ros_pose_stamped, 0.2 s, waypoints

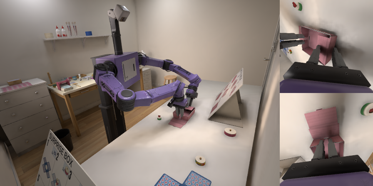R 517 -69 44, 5 17 -98, -97 24 0, 16. L 547 62 41, -14 -56 -82, 20 79 -57, 40. Camera 666 -903 552, -43 82 -37, 90 43 -9
right_pose: {position: {x: 0.5175, y: -0.0691, z: 0.0445}, orientation: {x: -0.613, y: 0.785, z: 0.054, w: 0.072}}
right_gripper: {position: 0.0161}
left_pose: {position: {x: 0.5472, y: 0.0621, z: 0.0407}, orientation: {x: -0.118, y: -0.946, z: 0.299, w: 0.036}}
left_gripper: {position: 0.0402}

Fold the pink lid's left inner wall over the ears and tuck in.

right_pose: {position: {x: 0.5185, y: -0.0691, z: 0.0367}, orientation: {x: -0.615, y: 0.784, z: 0.053, w: 0.070}}
right_gripper: {position: 0.0188}
left_pose: {position: {x: 0.5490, y: 0.0601, z: 0.0374}, orientation: {x: -0.120, y: -0.962, z: 0.243, w: 0.029}}
left_gripper: {position: 0.0372}
